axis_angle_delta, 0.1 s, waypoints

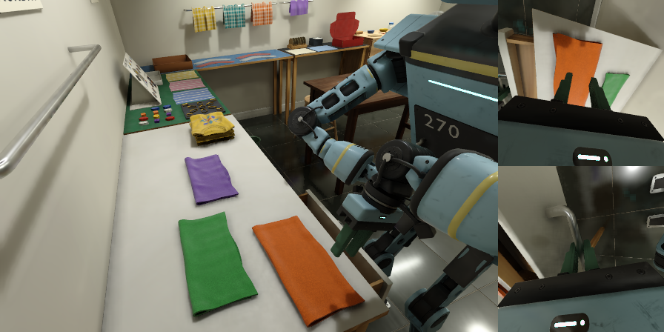R 298 -72 692, 43 -1 -90, -90 0 -43, 12. L 464 83 902, 43 1 -91, 91 0 43, 33. Base. Camera 739 343 1349, -25 -79 -56, -94 33 -5

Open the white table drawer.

right position: -0.5 0.0 -0.1; rotation: 0.47 0.85 -0.22 1.7; gripper: 0.9
left position: 0.0 -0.1 -0.1; rotation: 0.14 -0.99 0.10 0.3
base: 0.1 0.0 0.0
